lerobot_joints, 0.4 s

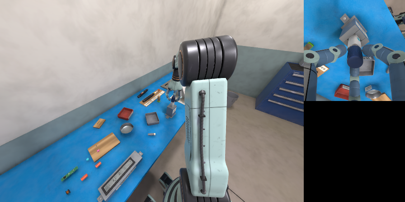R joints 52 15 94 9 66 -167, 300 -371 163, 0 1 -100, -37 93 1, 31, tips 0 -24 146, 21 12 147, -20 12 147. Torso joints 201. Base. Camera 34 147 610, 52 -57 -64, -74 -67 0
{"j1.pos": 51.8, "j2.pos": 15.2, "j3.pos": 93.5, "j4.pos": 9.2, "j5.pos": 65.6, "j6.pos": -167.1, "grip.pos": 22, "thumb_x.pos": 0.0, "thumb_y.pos": -23.7, "thumb_z.pos": 146.2, "index_x.pos": 20.5, "index_y.pos": 12.0, "index_z.pos": 146.7, "middle_x.pos": -20.3, "middle_y.pos": 12.2, "middle_z.pos": 146.9, "t1.pos": 201.4, "forward.pos": 0.0, "left.pos": 0.0, "turn_left.pos": 0.0}

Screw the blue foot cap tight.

{"j1.pos": 51.8, "j2.pos": 15.2, "j3.pos": 93.6, "j4.pos": 9.2, "j5.pos": 65.6, "j6.pos": -166.9, "grip.pos": 14, "thumb_x.pos": 0.0, "thumb_y.pos": -17.9, "thumb_z.pos": 146.5, "index_x.pos": 15.5, "index_y.pos": 9.0, "index_z.pos": 146.7, "middle_x.pos": -15.3, "middle_y.pos": 9.2, "middle_z.pos": 146.9, "t1.pos": 201.4, "forward.pos": -0.1, "left.pos": -0.1, "turn_left.pos": 0.0}
